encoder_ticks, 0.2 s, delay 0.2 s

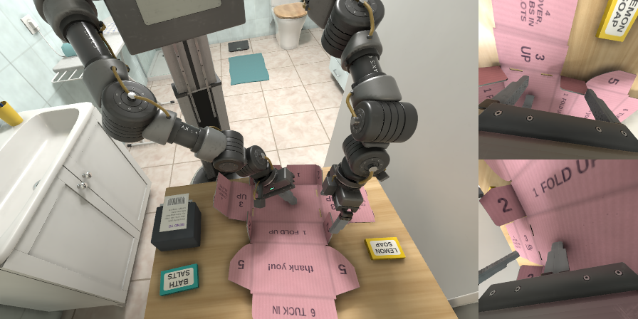R joints 61 -5 -118 59 -17 -18 -6, 542 122 16, 35 48 -81, -34 -73 -59, 0. L joints 68 12 -92 37 -62 3 -2, 633 180 67, 3 -21 -98, 90 -42 12, 110. Torso joints 869. Base. Camera 835 -93 645, -63 15 -76, 36 92 -12
2745,1991,706,2719,1851,1845,1983,0,2824,2182,996,2468,1339,2084,2026,110,869,0,0,2048

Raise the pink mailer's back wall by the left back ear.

2737,1981,702,2693,1848,1857,1980,0,2855,2160,966,2433,1179,2123,2040,110,868,0,0,2048
